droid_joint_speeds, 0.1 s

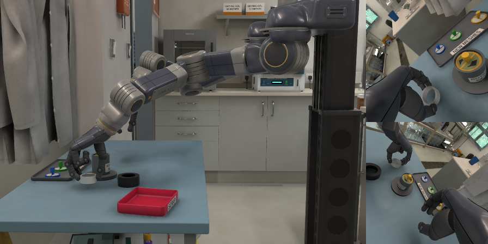R joints 26 72 -76 92 54 -71 29, 537 -16 122, 0 0 -100, 84 55 0, 24, tips 15 28 125, 24 66 126, 7 66 125, -10 40 66, -22 39 59. L joints -35 82 104 85 -47 -59 -71, 595 235 36, 0 0 -100, -100 9 0, 37, tips 15 -20 124, 24 -72 126, 6 -72 125, -10 -42 58, -22 -41 52. Torso joints 580. Base. Camera 321 1344 331, 2 -99 -14, -100 -2 0

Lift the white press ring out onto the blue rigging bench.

[0.00, -0.01, -0.01, 0.00, -0.01, 0.01, 0.00, 0.75, 0.000, 0.000, 0.000, 0.000, 0.000, 0.000, 0.000, 0.000, 0.000, 0.000, 0.000, 0.000, 0.000, 0.000, 0.000, 0.02, -0.09, 0.05, -0.05, 0.10, 0.05, -0.04, 0.77, -0.008, 0.016, 0.000, 0.005, -0.011, -0.003, 0.000, 0.000, 0.000, 0.000, 0.000, 0.000, 0.000, 0.000, 0.000, 0.004, 0.000, 0.000, 0.00]
